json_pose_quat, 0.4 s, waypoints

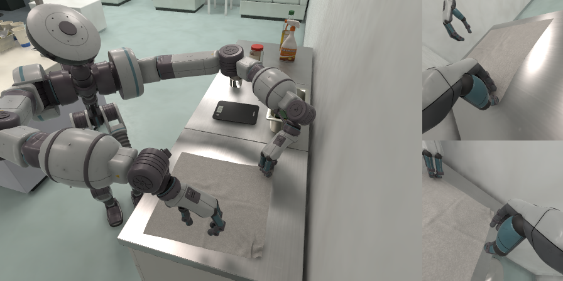R 923 170 110, -1 1 -100, 67 74 0, 49, tips 22 23 154, 30 92 155, 6 92 155. L 780 541 21, 0 0 -100, -30 95 0, 14, tips 22 -41 154, 29 -75 154, 6 -75 155. Camera 1319 -7 805, -67 36 -66, 47 88 0
{"right": {"position": [0.923, 0.170, 0.110], "rotation": [0.004, -0.358, -0.934, -0.002], "gripper": 0.049, "thumb": [0.022, 0.023, 0.154], "index": [0.030, 0.092, 0.155], "middle": [0.006, 0.092, 0.155]}, "left": {"position": [0.780, 0.541, 0.021], "rotation": [0.000, 0.151, -0.989, 0.002], "gripper": 0.014, "thumb": [0.022, -0.041, 0.154], "index": [0.029, -0.075, 0.154], "middle": [0.006, -0.075, 0.155]}}

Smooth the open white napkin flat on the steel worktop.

{"right": {"position": [0.923, 0.169, 0.110], "rotation": [0.006, -0.357, -0.934, -0.004], "thumb": [0.022, 0.023, 0.153]}, "left": {"position": [0.781, 0.544, 0.021], "index": [0.030, -0.076, 0.154]}}
